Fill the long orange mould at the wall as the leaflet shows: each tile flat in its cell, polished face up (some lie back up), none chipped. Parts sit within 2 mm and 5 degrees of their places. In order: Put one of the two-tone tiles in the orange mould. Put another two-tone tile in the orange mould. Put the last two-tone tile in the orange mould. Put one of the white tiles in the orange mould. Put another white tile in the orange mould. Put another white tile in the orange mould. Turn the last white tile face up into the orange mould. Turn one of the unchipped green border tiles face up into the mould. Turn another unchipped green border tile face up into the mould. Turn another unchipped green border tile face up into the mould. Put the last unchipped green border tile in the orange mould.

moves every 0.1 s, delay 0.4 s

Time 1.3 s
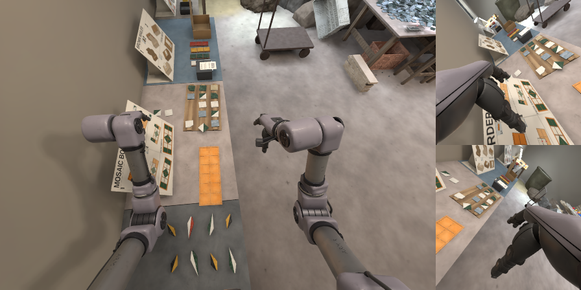C566 R544632315499600500491500600096t515488623i526605624m505606625r484606622l460602603e580642247 L428640326500600500509500400096t515512623i526395624m505394625r484394622l460398603e447642242 E495565

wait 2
R498501500500500501500
R495502500500501504500
R492503500499502506500
R489503499498503509500
R485504499498504512500
R483505499498505514500
R480504498496505516500
R477504497495506519500
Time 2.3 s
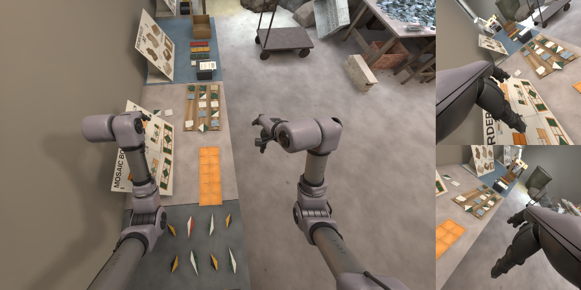C566 R542633315494600499492500600096t515488623i526605624m505606625r484606622l460602603e579643246 L428640326500600500509500400096t515512623i526395624m505394625r484394622l460398603e447642242 E495565

R474503496494507522500
R472503494492509525500
R470500493489510528500
R469498492486510531500
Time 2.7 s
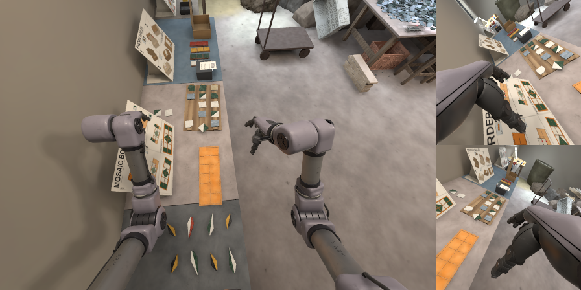C566 R533634315473596496499504600096t515488623i526605624m505606625r484606622l460602603e578644244 L428640326500600500509500400096t515512623i526395624m505394625r484394622l460398603e447642242 E495565

R469495490484511535500
R469491486480511540500
R473486483476511543500
R480481481474510545500
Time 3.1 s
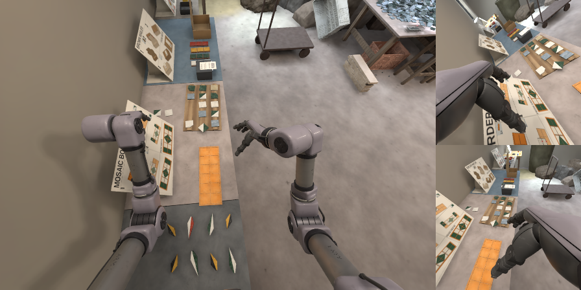C566 R520634312440579491508517598096t515488623i526605624m505606625r484606622l460602603e575647239 L428640326500600500509500400096t515512623i526395624m505394625r484394622l460398603e447642242 E495565

R490477479475508546500
R502475479478507545500
R514475480480508544500
R526477482481509542500
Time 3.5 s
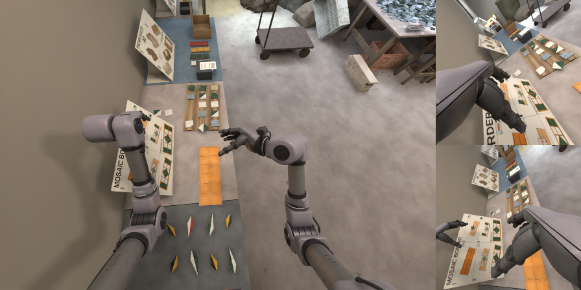C566 R505628306405530487504550587096t515488623i526605624m505606625r484606622l460602603e572651229 L428640326500600500509500400096t515512623i526395624m505394625r484394622l460398603e447642242 E495565

R537482486481511540500
R548487492480514540500
R558495499478517541500
R569505507474520543500
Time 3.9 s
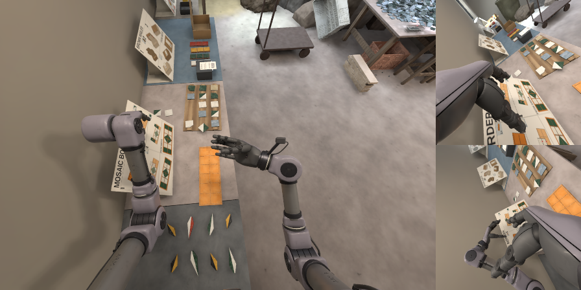C566 R505615298408461501471569566096t515488623i526605624m505606625r484606622l460602603e571654210 L428640326500600500509500400096t515512623i526395624m505394625r484394622l460398603e447642242 E495565

R576516513470522544500
R576524518468522545500
R568529519470521545500
R560532519472520545500
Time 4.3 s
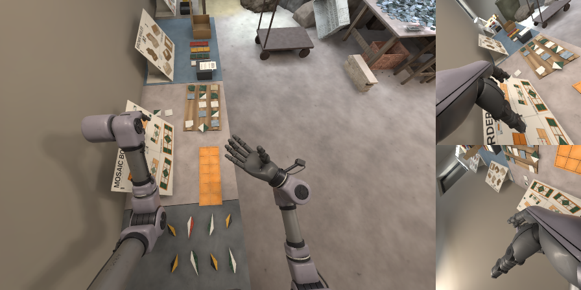C566 R527608296449421535443561554096t515488623i526605624m505606625r484606622l460602603e571652188 L428640326500600500509500400096t515512623i526395624m505394625r484394622l460398603e447642242 E495565

R551533517475519545500
R541531513478518543500
R532531510480517544500
R524530507482516543500
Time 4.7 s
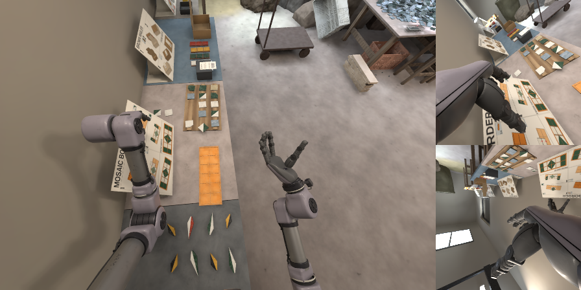C566 R562618305516436575424541551096t515488623i526605624m505606625r484606622l460602603e571649176 L428640326500600500509500400096t515512623i526395624m505394625r484394622l460398603e447642242 E495565

R517530504483516541500
R509527502485516539500
R502523500486516537500
R497519499487515535500
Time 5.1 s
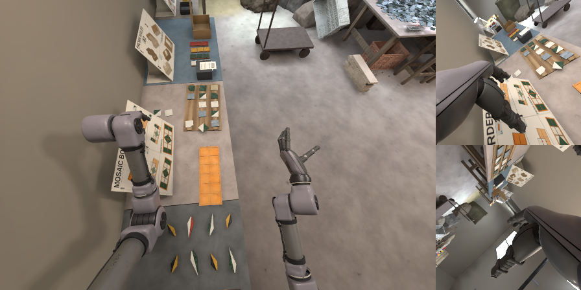C566 R582634311562492578422508562096t515488623i526605624m505606625r484606622l460602603e568651181 L428640326500600500509500400096t515512623i526395624m505394625r484394622l460398603e447642242 E495565

R493516497487514533500
R490512496488514530500
R488509496489514527500
R487507496489513525500
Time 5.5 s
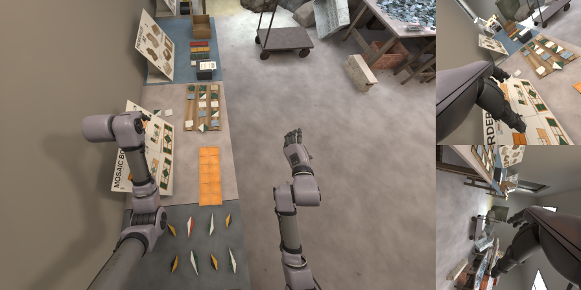C566 R587649311566549558442483580096t515488623i526605624m505606625r484606622l460602603e566653189 L428640326500600500509500400096t515512623i526395624m505394625r484394622l460398603e447642242 E495565

R487504495490512522500
R488501495490511520500
R488500495491510517500
R489499495492509515500
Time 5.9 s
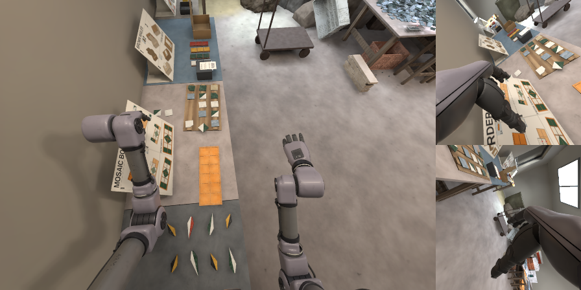C566 R582657308544583534471478593096t515488623i526605624m505606625r484606622l460602603e563654198 L428640326500600500509500400096t515512623i526395624m505394625r484394622l460398603e447642242 E495565

R489499495492508513500
R491499496493507510500
R493498497495506508500
R494498497496504507500
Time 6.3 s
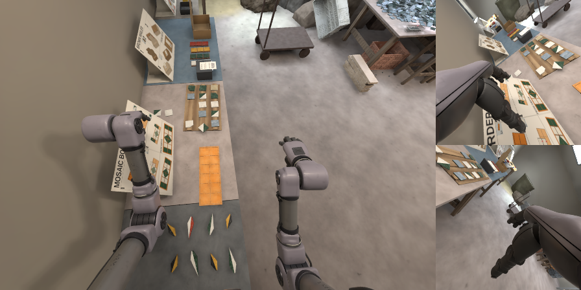C566 R575659305520597515493486599096t515488623i526605624m505606625r484606622l460602603e562655206 L428640326500600500509500400096t515512623i526395624m505394625r484394622l460398603e447642242 E495565

R496499497497503505500
R498499498498502502500
R499500499499501501500
R500500500
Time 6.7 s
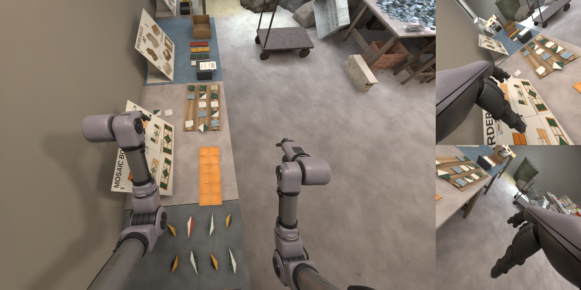C566 R571658303505600504505496600096t515488623i526605624m505606625r484606622l460602603e561655210 L428640326500600500509500400096t515512623i526395624m505394625r484394622l460398603e447642242 E495565

hold
hold
hold
Rm500498500
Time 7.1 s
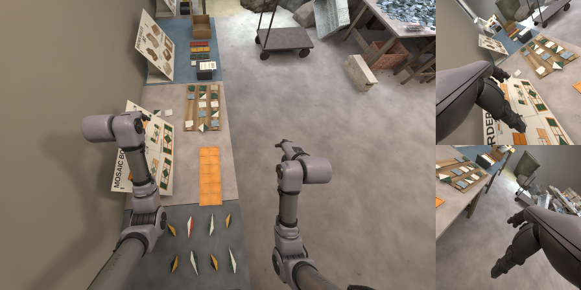C566 R569658302500600500509500600096t515488623i526605624m505606625r484606622l460602603e561655212 L428640326500600500509500400096t515512623i526395624m505394625r484394622l460398603e447642242 E495565

Rm500481499r501489501l501498501
Rm500456485r504458494l505476507
Ri500499500m500444462r505437467l511447495
Rm500457456r504448447l512439468
Rm500481467r501476456l508460454
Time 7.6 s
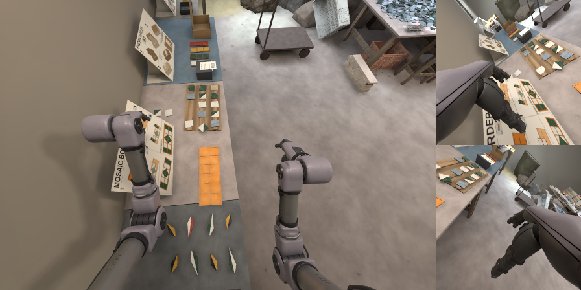C566 R569658302500600500509500600096t515488623i526605624m505605625r484606622l460602603e561655212 L428640326500600500509500400096t515512623i526395624m505394625r484394622l460398603e447642242 E495565

Rm500495486r500495478l502488464
Rm500499493r500499493l499501484
Rm500500496r500500495l500500493
Rl500500496 Lm500502500
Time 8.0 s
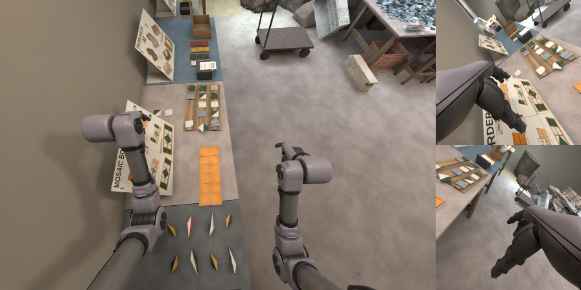C566 R569658302500600500509500600072t515488623i526604625m505545586r489540582l473541588e561655212 L428640326500600500509500400096t515512623i526395624m505394625r484394622l460398603e447642242 E495565

Lm500519499r501511501l500502501
Rr500500499 Lm500544485r504542494l505524507
Lm500556462r505563467l511553495
Li500501500m500543456r504552447l512561467
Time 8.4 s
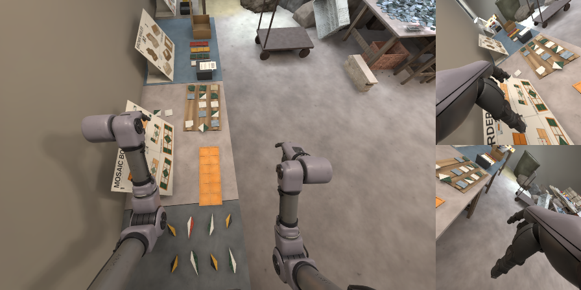C566 R569658302500600500509500600071t515488623i526604624m505544575r489540568l473537561e561655212 L428640326500600500509500400096t515512623i526395624m505394625r484394622l460398603e447642242 E495565

Lm500519467r501524456l508540453
Lr500505478l502512464
Li500499500m500501494r500501493l499499484
Lm500500496r500500495l500499494
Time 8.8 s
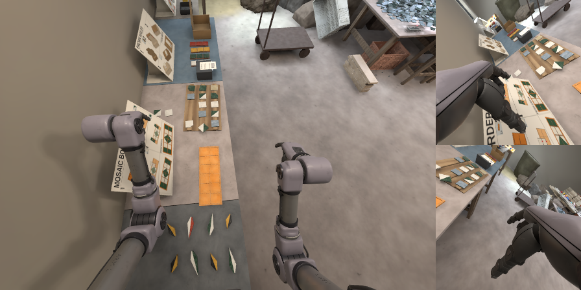C566 R569658302500600500509500600071t515488623i526604624m505544575r489540566l473538560e561655212 L428640326500600500509500400076t515512623i526395624m505446601r488448604l469437607e447642242 E495565

B500499501
Lm500500498 B499497504
Lr500500499 B497494508
B496491513
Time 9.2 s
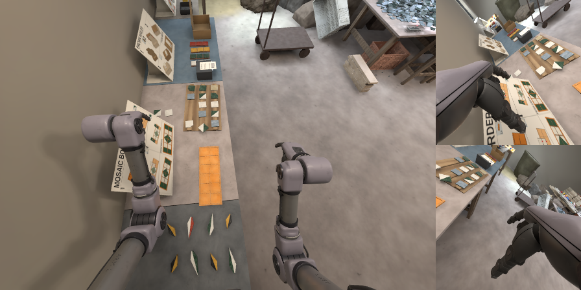C566 R569658302500600500509500600071t515488623i526604624m505544575r489540566l473538560e561655212 L428640326500600500509500400071t515512623i526395624m505456577r489461569l473462562e447642242 E495565

B495488517
B494485521
B493482525
B492479529
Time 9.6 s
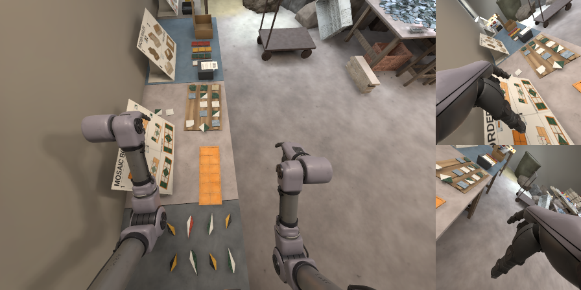C566 R569658302500600500509500600071t515488623i526604624m505544575r489540566l473538560e561655212 L428640326500600500509500400071t515512623i526395625m505456574r489460566l473462560e447642242 E495565

R500500500 B491476533
B490473537
B489470540
B488468544
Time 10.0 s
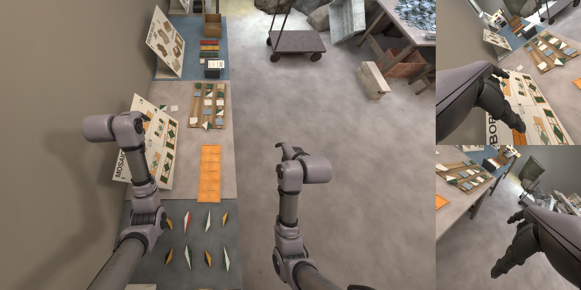C566 R569658302500600500509500600071t515488623i526604624m505544575r489540566l473538560e560655212 L428640326500600500509500400071t515512623i526395625m505456574r489460566l473462560e446642243 E495565

B487465547
B486462552
B486460554
B485458558
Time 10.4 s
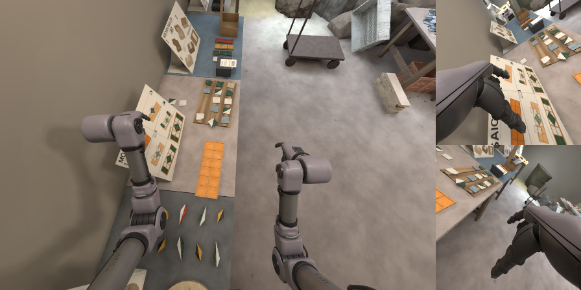C566 R569658302500600500509500600071t515488623i526604624m505544575r489540566l473538560e559655212 L428640326500600500509500400071t515512623i526395625m505456574r489460566l473462560e446642243 E495565

B485456560
B484454564
B483450568
B482450568
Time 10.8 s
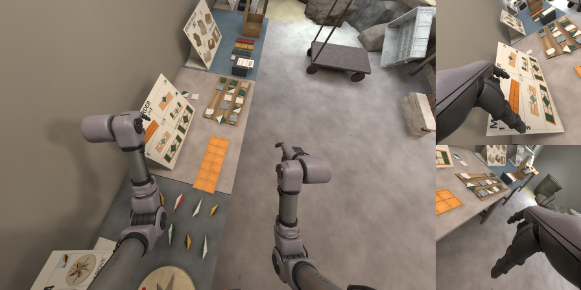C566 R569658302500600500509500600071t515488623i526604624m505544575r489540566l473538560e559655212 L428640326500600500509500400071t515512623i526395625m505456574r489460566l473462560e446642244 E495565

B482446572
B482446573
B481445575
B481443578
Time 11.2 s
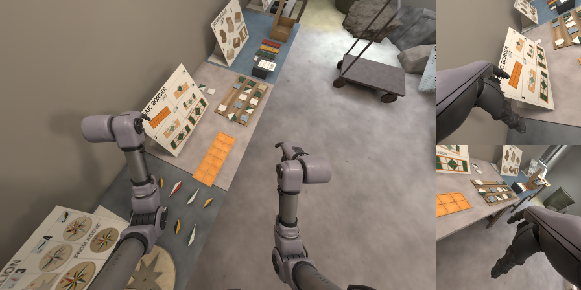C566 R569658302500600500509500600071t515488623i526604624m505544575r489540566l473538560e558655211 L427640326500600500509500400071t515512623i526395625m505456574r489460566l473462560e445642244 E495565

B480441580
B480439582
B480438583
B480439583
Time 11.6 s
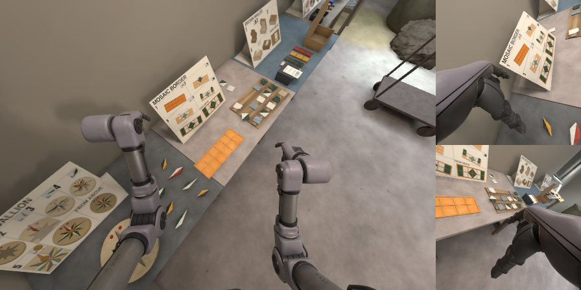C566 R569658302500600500509500600071t515488623i526604624m505544575r489540566l473538560e558655211 L428640326500600500509500400071t515512623i526395625m505456574r489460566l473462560e445642245 E495565

B480439584
B480437585
B479436586
B479436587
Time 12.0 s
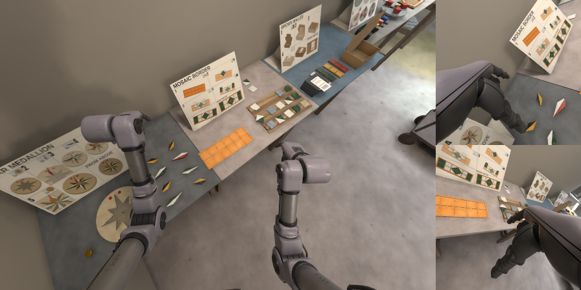C566 R569658302500600500509500600071t515488623i526604624m505544575r489540566l473538560e558655211 L428640325500600500509500400071t515512623i526395625m505456574r489460566l473462560e445642245 E495565

B479435588
B479435588
B479436586
B479437586
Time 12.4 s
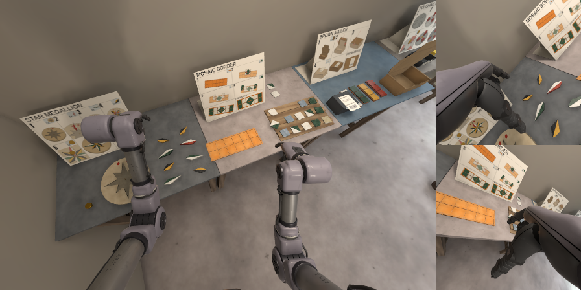C566 R569658302500600500509500600071t515488623i526604624m505544575r489540566l473538560e558655211 L428640326500600500509500400071t515512623i526395625m505456574r489460566l473462560e445642245 E495565

B479438585
B479437585
B480438583
B480439582
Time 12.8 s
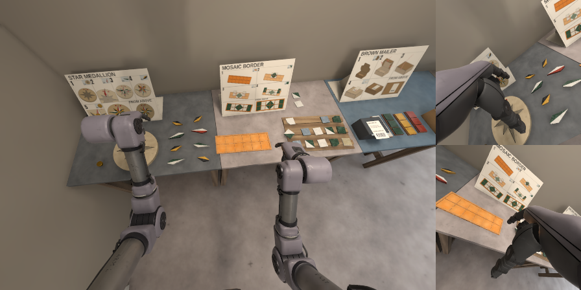C566 R569658302500600500509500600071t515488623i526604624m505544575r489540566l473538560e558655212 L428640325500600500509500400071t515512623i526395625m505456574r489460566l473462560e445642245 E495565

B480440582
B481441580
B481442579
B481444576
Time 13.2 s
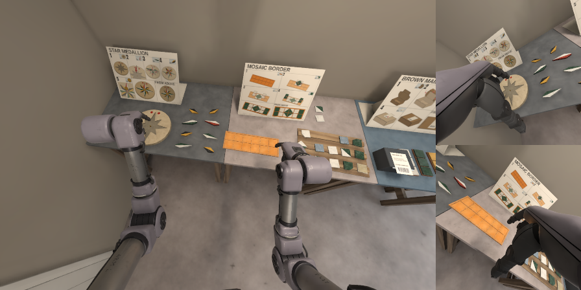C566 R569658302500600500509500600071t515488623i526604624m505544575r489540566l473538560e558655211 L428640325500600500509500400071t515512623i526395625m505456574r489460566l473462560e445642245 E495565

B481445575
B482448571
B483449569
B483451566
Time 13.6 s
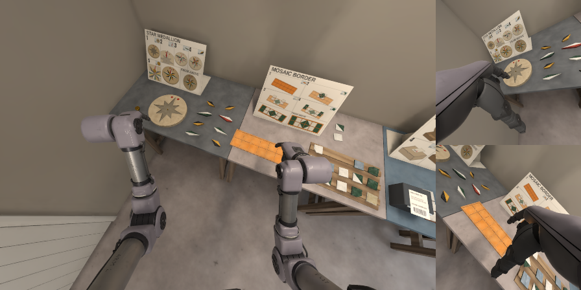C566 R569658302500600500509500600071t515488623i526604624m505544575r489540566l473538560e558655211 L428640326500600500509500400071t515512623i526395625m505456574r489460566l473462560e445642245 E495565

B484454563
B484456561
B485458557
B486460555
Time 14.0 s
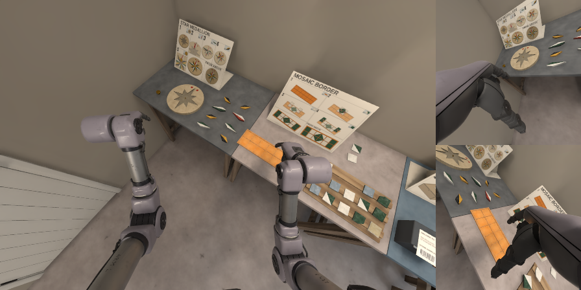C566 R569658302500600500509500600071t515488623i526604624m505544575r489540566l473538560e558655212 L428640326500600500509500400071t515512623i526395625m505456574r489460566l473462560e445642244 E495565

B486462551
B487465548
B488468544
B489471540
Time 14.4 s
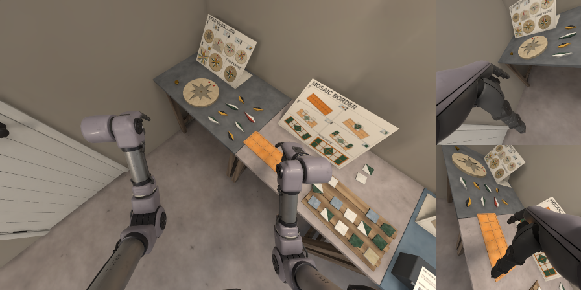C566 R569658302500600500509500600071t515488623i526604624m505544575r489540566l473538560e559655212 L428640326500600500509500400071t515512623i526395625m505456574r489460566l473462560e446642244 E495565

B490473537
B491476533
B492480529
B493482525
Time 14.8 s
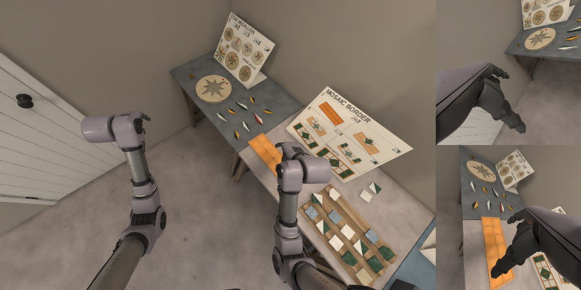C566 R569658302500600500509500600071t515488623i526604624m505544575r489540566l473538560e559655212 L428640326500600500509500400071t515512623i526395625m505456574r489460566l473462560e446642243 E495565

B494485521
B495488516
B496491513
B498494508
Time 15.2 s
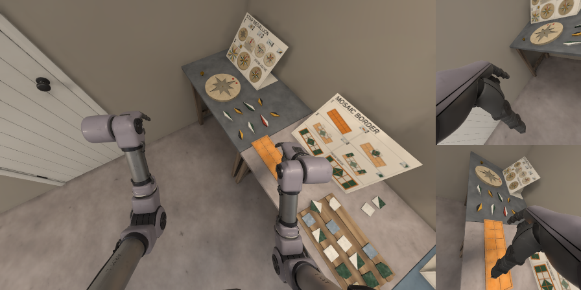C566 R569658302500600500509500600071t515488623i526604624m505544575r489540566l473538560e560655212 L428640326500600500509500400071t515512623i526395625m505456574r489460566l473462560e447642243 E495565

B499497504
hold
hold
hold
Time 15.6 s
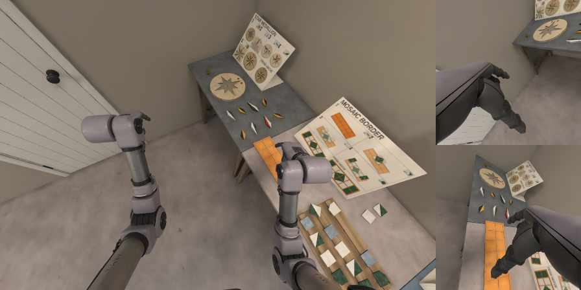C566 R569658302500600500509500600071t515488623i526604624m505544575r489540566l473538560e561655212 L428640326500600500509500400071t515512623i526395625m505456574r489460566l473462560e447642242 E495565

hold
E498500
E483499
E457497
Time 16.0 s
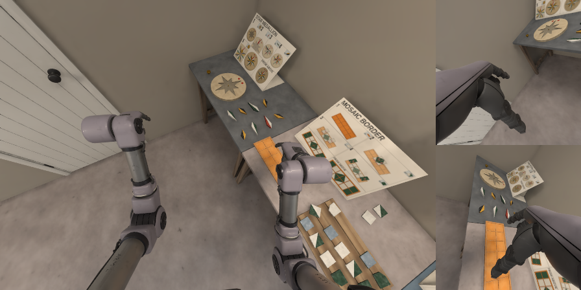C566 R569658302500600500509500600071t515488623i526604624m505544575r489540566l473538560e561655212 L428640326500600500509500400071t515512623i526395625m505456574r489460566l473462560e447642242 E495565

E424496
E393494
E370493
E355491
E351491
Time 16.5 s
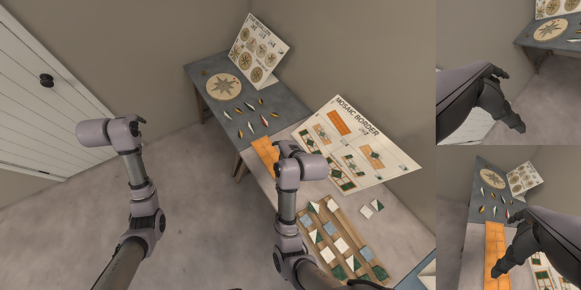C565 R565658306500600500502500600071t515488623i526604624m505544575r489540566l473538560e562655216 L422640321500600500515500401071t515512623i526395625m505456574r489460566l473462560e447642238 E491565

E358492
E374493
E399494
E433496
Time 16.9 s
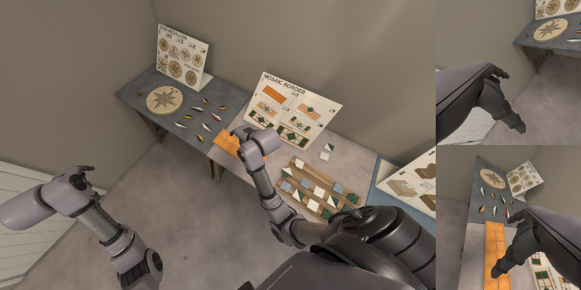C564 R519658326500600500452500588071t515488623i526604624m505544575r489540566l473538560e562655247 L388640268500600500562500422071t515512623i526395625m505456574r489460566l473462560e450642209 E461563

hold
hold
hold
hold
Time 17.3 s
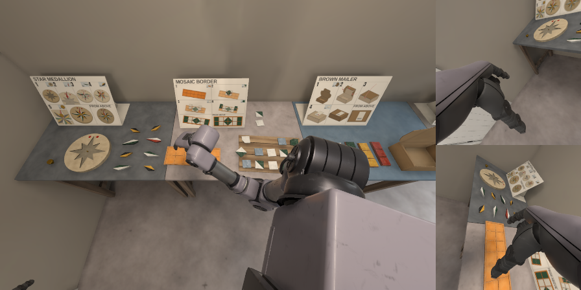C562 R464659319500600500412500548071t515488623i526604624m505544575r489540566l473538560e544656276 L386641199500600500595500468071t515512623i526395625m505456574r489460566l473462560e471643183 E429562

hold
hold
hold
R511505503500505500500t500503501i499492501
